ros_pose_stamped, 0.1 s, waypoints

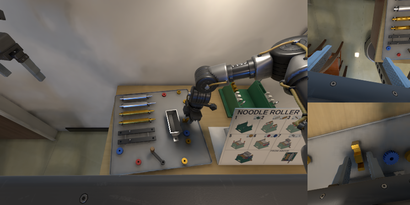R 451 -194 39, 0 0 -100, -99 -11 0, 34. L 420 400 396, 0 0 -100, -17 -98 0, 110. Base. Head 0 56. Camera 122 -1 675, 57 0 -82, -1 -100 0
right_pose: {position: {x: 0.4508, y: -0.1942, z: 0.0386}, orientation: {x: 0.743, y: -0.669, z: 0.001, w: 0.003}}
right_gripper: {position: 0.0339}
left_pose: {position: {x: 0.4197, y: 0.3998, z: 0.3958}, orientation: {x: 0.996, y: -0.087, z: 0.000, w: 0.001}}
left_gripper: {position: 0.1100}
base: {forward: 0.0000, left: 0.0000, turn_left: 0.000}
head: {pan: -0.006, tilt: 0.970}

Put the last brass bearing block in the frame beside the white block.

right_pose: {position: {x: 0.4511, y: -0.1942, z: 0.0294}, orientation: {x: 0.743, y: -0.669, z: 0.001, w: 0.002}}
right_gripper: {position: 0.0344}
left_pose: {position: {x: 0.4189, y: 0.4009, z: 0.3958}, orientation: {x: 0.996, y: -0.087, z: 0.000, w: 0.001}}
